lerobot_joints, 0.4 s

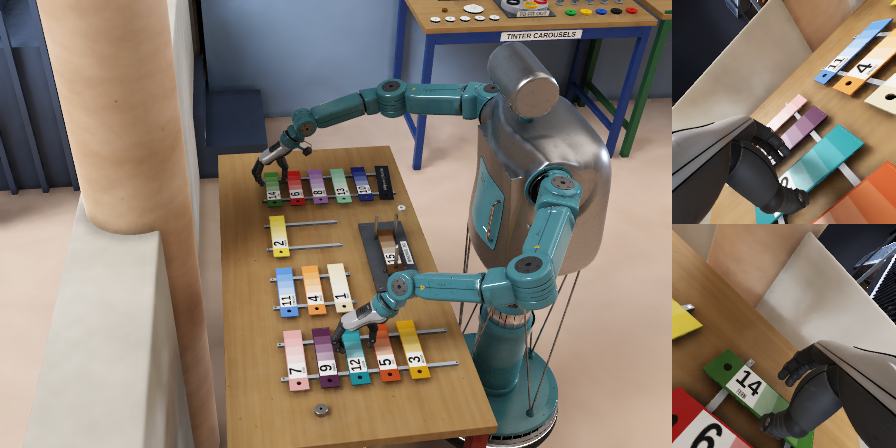R joints 88 34 -96 42 86 -40 12, 705 -364 42, 0 0 -100, 100 0 0, 51, tips 15 14 125, 21 79 125, 5 80 125. L joints 98 63 -111 98 56 -42 53, 563 357 43, 0 1 -100, -100 1 0, 51, tips 15 -14 125, 21 -80 125, 4 -80 125. Torso joints 297. Base. Camera 822 1532 1333, -13 -78 -61, -99 15 2
{"right_j1.pos": 88.1, "right_j2.pos": 34.5, "right_j3.pos": -95.7, "right_j4.pos": 42.2, "right_j5.pos": 85.8, "right_j6.pos": -40.5, "right_j7.pos": 11.8, "right_grip.pos": 53, "right_thumb_x.pos": 14.9, "right_thumb_y.pos": 13.7, "right_thumb_z.pos": 124.5, "right_index_x.pos": 21.2, "right_index_y.pos": 79.1, "right_index_z.pos": 125.3, "right_middle_x.pos": 4.5, "right_middle_y.pos": 79.5, "right_middle_z.pos": 125.4, "left_j1.pos": 98.1, "left_j2.pos": 63.1, "left_j3.pos": -111.1, "left_j4.pos": 97.6, "left_j5.pos": 56.3, "left_j6.pos": -42.0, "left_j7.pos": 52.7, "left_grip.pos": 53, "left_thumb_x.pos": 15.1, "left_thumb_y.pos": -13.6, "left_thumb_z.pos": 124.6, "left_index_x.pos": 21.0, "left_index_y.pos": -79.7, "left_index_z.pos": 125.4, "left_middle_x.pos": 4.2, "left_middle_y.pos": -80.0, "left_middle_z.pos": 124.9, "t1.pos": 297.4, "forward.pos": 0.0, "left.pos": 0.0, "turn_left.pos": 0.0}

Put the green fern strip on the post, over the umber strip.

{"right_j1.pos": 86.9, "right_j2.pos": 33.9, "right_j3.pos": -95.5, "right_j4.pos": 41.3, "right_j5.pos": 85.5, "right_j6.pos": -39.3, "right_j7.pos": 11.8, "right_grip.pos": 53, "right_thumb_x.pos": 15.0, "right_thumb_y.pos": 13.7, "right_thumb_z.pos": 124.5, "right_index_x.pos": 21.2, "right_index_y.pos": 79.3, "right_index_z.pos": 125.3, "right_middle_x.pos": 4.6, "right_middle_y.pos": 79.6, "right_middle_z.pos": 125.3, "left_j1.pos": 98.1, "left_j2.pos": 63.1, "left_j3.pos": -111.1, "left_j4.pos": 97.6, "left_j5.pos": 56.3, "left_j6.pos": -42.0, "left_j7.pos": 52.6, "left_grip.pos": 53, "left_thumb_x.pos": 15.1, "left_thumb_y.pos": -13.9, "left_thumb_z.pos": 124.6, "left_index_x.pos": 20.8, "left_index_y.pos": -80.2, "left_index_z.pos": 125.2, "left_middle_x.pos": 4.2, "left_middle_y.pos": -80.1, "left_middle_z.pos": 124.8, "t1.pos": 297.4, "forward.pos": 0.0, "left.pos": 0.0, "turn_left.pos": 0.0}
